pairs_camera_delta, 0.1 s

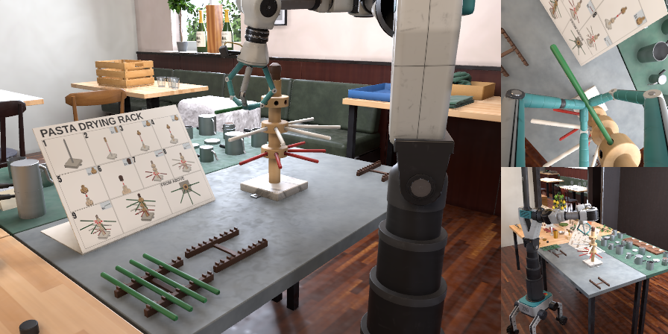R -16 -137 1216, -15 90 42, 21 -38 90, 4, tips 0 -6 166, 13 8 167, -5 2 167. Base. Camera 470, -1 -96 -29

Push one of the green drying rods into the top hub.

position x=+1 y=-1 z=+2 grip=-4 thumb thumb_x=+0 thumb_y=+5 thumb_z=-3 index index_x=-7 index_y=-5 index_z=-4 middle middle_x=+7 middle_y=-3 middle_z=-4 | base forward=+0 left=+0 turn_left=+0.0
